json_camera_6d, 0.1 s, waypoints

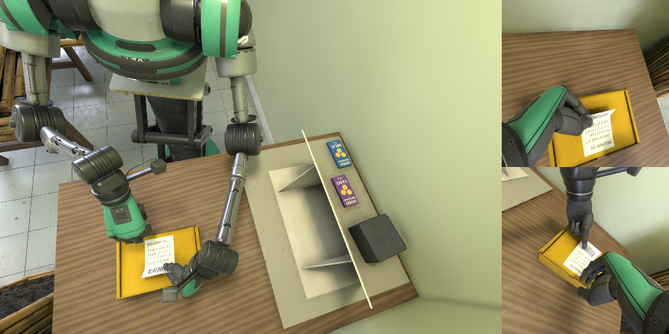R -276 144 594, -15 28 95, 26 94 -23, 10, tips 15 34 124, 21 59 125, 4 59 125, -12 60 122, -27 62 110. L -215 268 596, -79 -9 61, -11 -95 -29, 0, tips 15 -38 125, 17 -49 125, 6 -45 64, -10 -43 57, -21 -41 52. Base. Camera 1606, 12 -41 -91
{"right": {"position": [-0.276, 0.144, 0.594], "rotation": [0.954, -0.209, 0.216, 0.258, 0.938, -0.233], "gripper": 0.010, "thumb": [0.015, 0.034, 0.124], "index": [0.021, 0.059, 0.125], "middle": [0.004, 0.059, 0.125], "ring": [-0.012, 0.060, 0.122], "little": [-0.027, 0.062, 0.110]}, "left": {"position": [-0.215, 0.268, 0.596], "rotation": [-0.605, 0.296, -0.739, -0.115, -0.951, -0.288], "gripper": 0.000, "thumb": [0.015, -0.038, 0.125], "index": [0.017, -0.049, 0.125], "middle": [0.006, -0.045, 0.064], "ring": [-0.010, -0.043, 0.057], "little": [-0.021, -0.041, 0.052]}, "base": [0.000, 0.000, 0.000]}

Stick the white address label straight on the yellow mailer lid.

{"right": {"position": [-0.276, 0.144, 0.594], "rotation": [0.954, -0.209, 0.216, 0.258, 0.938, -0.233], "gripper": 0.010, "thumb": [0.015, 0.033, 0.124], "index": [0.021, 0.059, 0.125], "middle": [0.004, 0.060, 0.125], "ring": [-0.012, 0.061, 0.122], "little": [-0.027, 0.062, 0.110]}, "left": {"position": [-0.215, 0.268, 0.596], "rotation": [-0.604, 0.296, -0.740, -0.117, -0.951, -0.285], "gripper": 0.000, "thumb": [0.016, -0.046, 0.122], "index": [0.018, -0.044, 0.123], "middle": [0.006, -0.045, 0.064], "ring": [-0.010, -0.043, 0.057], "little": [-0.021, -0.041, 0.052]}, "base": [0.000, 0.000, 0.000]}
